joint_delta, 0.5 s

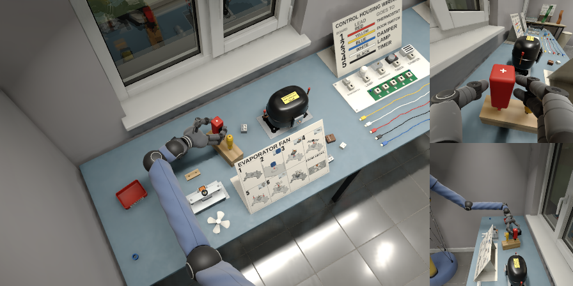R joints 35 26 59 55 73 -11 80, 361 -1125 189, -59 -66 -46, -75 67 0, 52, tips 0 -38 176, 15 37 178, -15 37 178. Torso joints 939. Base. Camera 272 -321 1642, 6 -44 -89, -100 -4 -4

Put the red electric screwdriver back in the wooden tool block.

R548506553545504464410499t500500500i500500500m500500500 B500500500
